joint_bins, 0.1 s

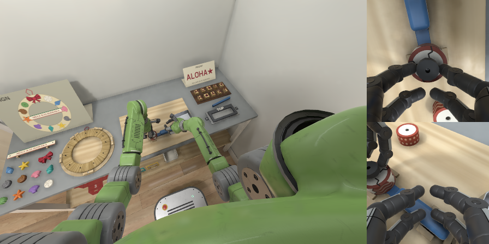R joints 0 -32 64 50 54 -58 48, 545 -79 62, 55 47 -69, 65 -76 0, 6, tips 18 -11 147, 18 11 146, -18 11 147, -18 -11 147. L joints -18 16 17 67 136 125 145, 533 53 65, 0 0 -100, -99 16 0, 27, tips 18 21 147, 18 -22 147, -18 -10 143, -18 11 144. Torso joints 796. Base. Camera 96 -23 828, 50 -17 -85, -33 -94 0

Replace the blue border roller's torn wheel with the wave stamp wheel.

128 128 128 128 128 128 128 13 128 128 128 128 128 128 128 128 128 128 128 128 128 130 130 123 130 125 91 62 128 128 128 128 128 128 128 127 128 128 129 128 128 128 128 128
